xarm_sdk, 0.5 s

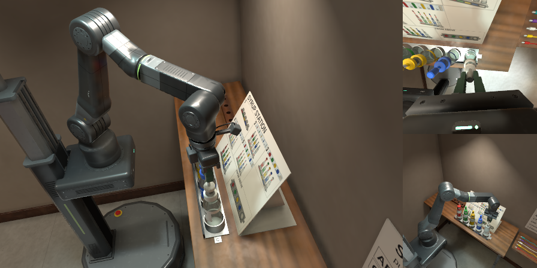R 458 -390 253, 0 1 -100, 16 -99 0, 16. Base. Camera 425 -963 892, 4 76 -65, 98 -15 -11
arm.set_servo_cartesian([457.7, -390.1, 252.8, -179.7, -0.3, 9.4])
arm.set_gripper_position(124)
base.move(0.0, 0.0, 0.0)

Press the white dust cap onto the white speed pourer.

arm.set_servo_cartesian([456.8, -388.8, 241.6, -179.8, -0.4, 9.4])
arm.set_gripper_position(1)
